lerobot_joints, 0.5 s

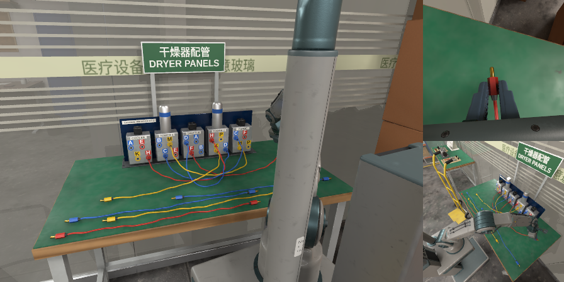R joints 43 46 18 78 -50 43 74, 608 -432 57, 15 -48 -86, -96 -28 -1, 14. Torso joints 434. Camera -305 373 535, 85 -38 -36, -41 -91 1
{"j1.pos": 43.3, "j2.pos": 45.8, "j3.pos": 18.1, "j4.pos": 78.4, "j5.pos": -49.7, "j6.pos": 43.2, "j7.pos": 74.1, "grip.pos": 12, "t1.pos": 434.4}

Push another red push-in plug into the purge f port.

{"j1.pos": 50.8, "j2.pos": 38.3, "j3.pos": 30.1, "j4.pos": 91.2, "j5.pos": -49.6, "j6.pos": 32.5, "j7.pos": 51.0, "grip.pos": 0, "t1.pos": 434.3}
